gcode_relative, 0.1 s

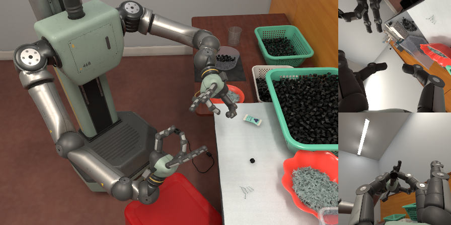R 692 -73 200, 6 55 83, 99 9 -13, 14, tips 0 -18 145, 23 85 142, 0 14 146, -23 85 142. L 750 66 216, 82 -55 -18, 35 72 -59, 30, tips 0 25 129, 23 -103 129, 0 -23 131, -23 -101 131. Camera 1073 -409 813, -54 44 -72, 68 73 -6

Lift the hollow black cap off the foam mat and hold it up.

T1 G91 G1 X3.6 Y-7.4 Z-2.5 A3.4 B1.3 C-0.4 S0.0
T2 G91 G1 X14.2 Y7.7 Z-17.2 A5.4 B0.6 C3.0 S30.3
